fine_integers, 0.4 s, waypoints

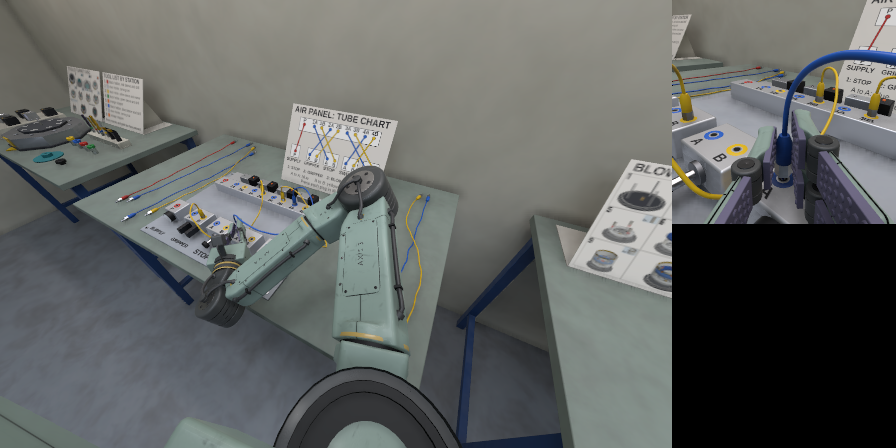R 578 427 904, 87 49 -8, 50 -87 4, 11. Base. Camera 234 24 1354, 69 22 -69, 30 -95 0
57849,42736,90447,-20161,-5718,-18840,1085,0,0,0

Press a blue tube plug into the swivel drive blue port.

57831,42720,89026,-20276,-5741,-18725,48,7,2,0
